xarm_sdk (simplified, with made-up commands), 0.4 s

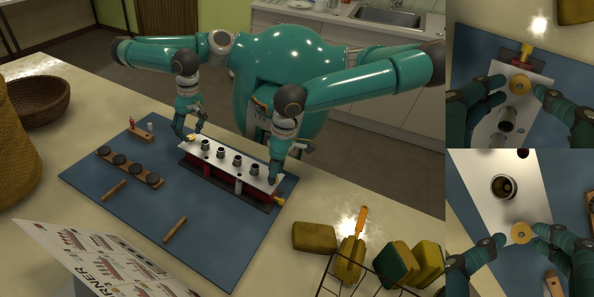R 345 -230 124, 1 1 -100, 84 -55 0, 31, tips 0 -25 145, 12 24 147, -12 24 147. L 432 52 123, 0 0 -100, 100 -1 0, 32, tips 0 25 145, 12 -24 146, -12 -24 147. Base. Camera 970 66 683, -71 -21 -67, -31 95 2
right.set_servo_cartesian([345.0, -230.2, 124.0, 179.8, -0.5, 56.9])
right.set_gripper_position(212)
right.move_thumb(0.0, -24.7, 145.5)
right.move_index(11.5, 23.9, 146.8)
right.move_middle(-11.5, 23.7, 146.7)
left.set_servo_cartesian([432.3, 51.8, 123.5, -179.7, 0.0, 89.3])
left.set_gripper_position(212)
left.move_thumb(0.0, 24.9, 145.3)
left.move_index(11.5, -23.9, 146.2)
left.move_middle(-11.5, -23.5, 146.6)
base.move(0.0, 0.0, 0.0)

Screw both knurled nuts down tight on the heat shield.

right.set_servo_cartesian([345.3, -231.7, 122.0, 179.6, -0.1, 105.5])
right.move_thumb(0.0, -25.2, 145.9)
right.move_index(11.5, 23.5, 146.7)
right.move_middle(-11.5, 23.5, 146.7)
left.set_servo_cartesian([431.6, 53.6, 121.4, -179.7, -0.1, 137.9])
left.set_gripper_position(213)
left.move_thumb(0.0, 25.0, 145.3)
left.move_index(11.5, -24.0, 146.2)
left.move_middle(-11.5, -23.6, 146.5)
base.move(0.0, 0.2, 0.0)
